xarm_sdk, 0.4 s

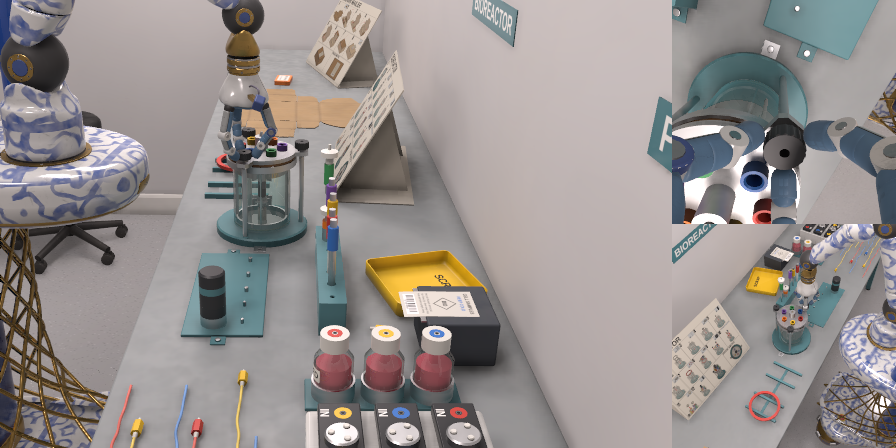R 418 61 195, -1 0 -100, -100 2 1, 30, tips 0 -23 146, 20 12 146, -20 11 146. Base. Camera 702 -1297 668, -7 91 -41, 100 9 3
arm.set_servo_cartesian([418.3, 61.4, 195.4, 179.4, -0.2, -91.4])
arm.set_gripper_position(180)
arm.move_thumb(0.0, -23.0, 146.3)
arm.move_index(20.0, 11.7, 146.2)
arm.move_middle(-19.9, 11.3, 146.4)
base.move(0.0, 0.0, 0.0)

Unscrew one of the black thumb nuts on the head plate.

arm.set_servo_cartesian([418.4, 61.4, 199.2, 180.1, -0.6, -139.9])
arm.set_gripper_position(185)
arm.move_thumb(0.0, -23.5, 146.6)
arm.move_index(20.0, 11.9, 146.5)
arm.move_middle(-20.6, 11.5, 146.7)
base.move(0.1, 0.2, 0.0)
